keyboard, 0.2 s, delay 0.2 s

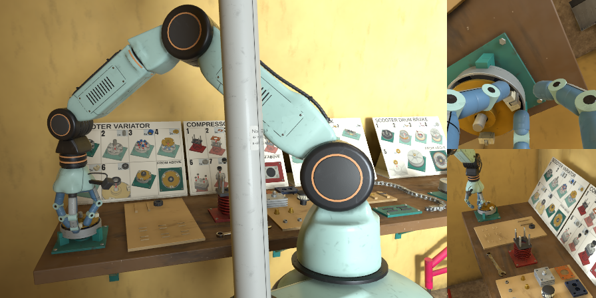R -358 341 731, -3 100 2, -69 -1 -72, 30, tips 0 -22 146, 19 11 146, -20 12 146. Base. Camera 411, 0 20 98, 100 -1 0

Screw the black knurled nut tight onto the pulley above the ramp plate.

> d3 r25 w5 z3 thumb 0 -3 0 index 3 1 1 middle -3 2 0
